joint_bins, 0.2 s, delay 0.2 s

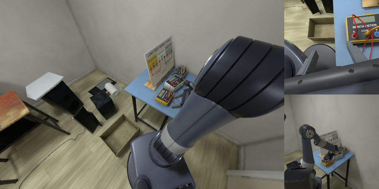R joints 61 11 116 35 71 -130, 283 -154 176, 36 45 -82, 79 -62 1, 70. Torso joints 469. Base. Camera 12 134 687, 59 -15 -79, -25 -97 0

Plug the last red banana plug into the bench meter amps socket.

done
